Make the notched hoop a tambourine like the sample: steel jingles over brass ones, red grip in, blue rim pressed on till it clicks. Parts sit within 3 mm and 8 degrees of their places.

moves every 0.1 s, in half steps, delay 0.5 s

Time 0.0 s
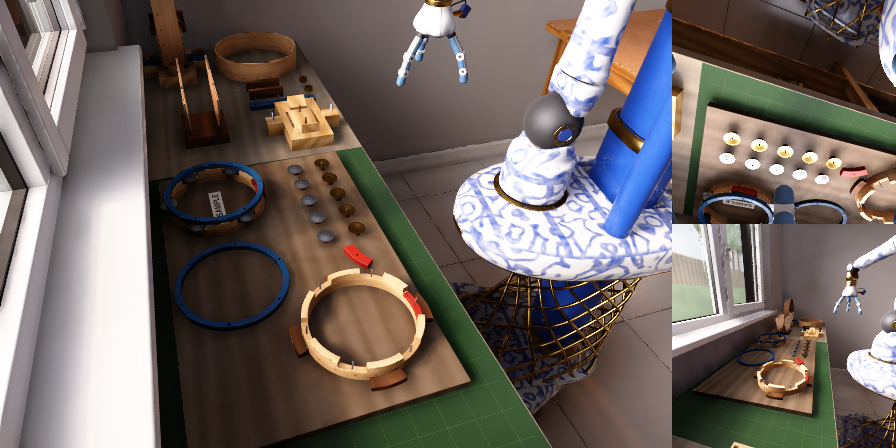C542 R552623519500600500512500401142t500418647i571541647m429541647e621544479

hold
R500498500t500506500i495497500m505497500
R500496500t500512500i490494500m510494500
Rt500511500i490494500m510494500
Rt500509499i491495499m509495499
Rt500506500i491495500m509495500
Rt500505500i490495500m510495500
Rt500506500i490494500m510494500
Rt500507500i490494500m510494500 B502500502
Rt500508500i490494500m510494500 B509501512
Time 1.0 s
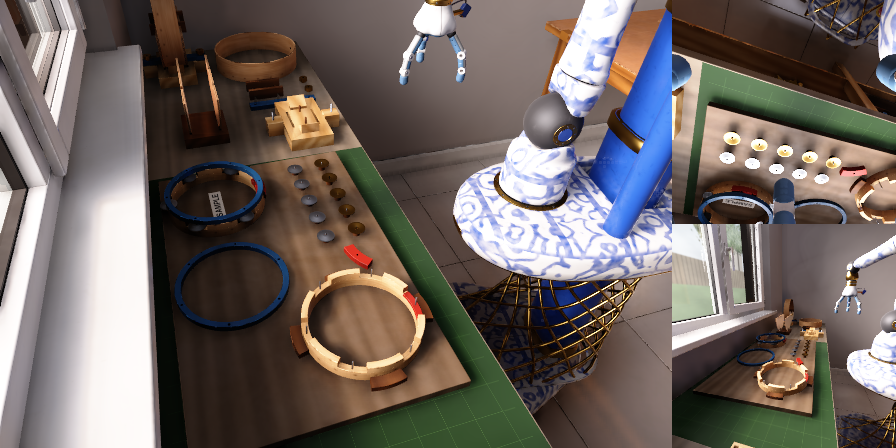C542 R552623519500600500512500401126t500429647i561535647m439535647e621544479

Rt500508500i490494500m510494500 B519503526
Rt500508500i490494500m510494500 B530504540
Rt500508500i490494500m510494500 B535505547
Rt500508500i491495500m509495500 B535505547
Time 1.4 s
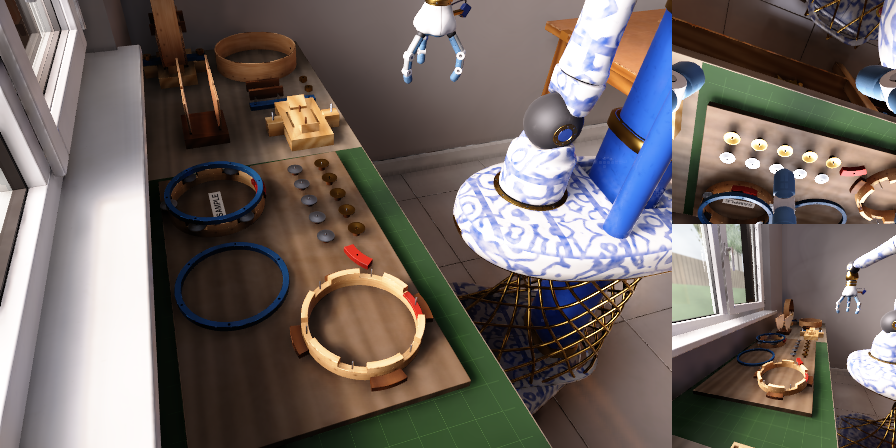C542 R552623519500600500512500401103t500437647i550529647m450529647e621544479

Rt500511500i495497500m505497500 B529504539
Rt500512500i496498500m504498500 B519502526
Rt500512500
Rt500505498i490494497m510494497
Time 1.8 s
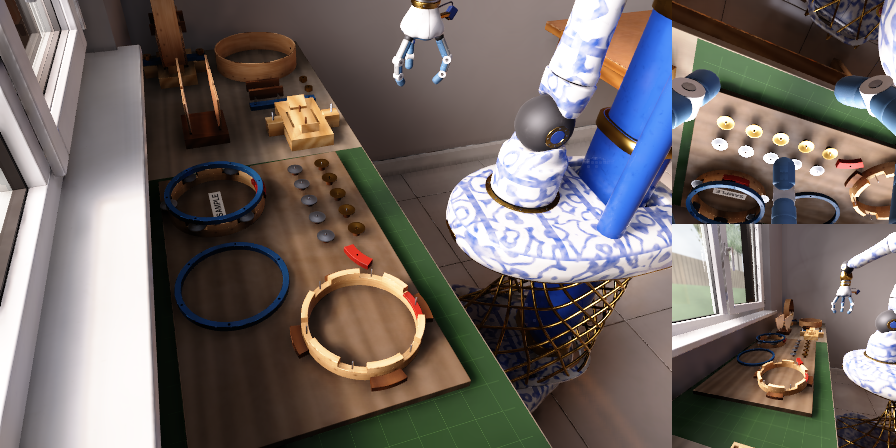C542 R542623511500600500519500402078t500447647i538522647m462522647e614544477

Rt500500499i499500500m501500500
Rt500501500
Rt500502501i504502501m496502501
hold
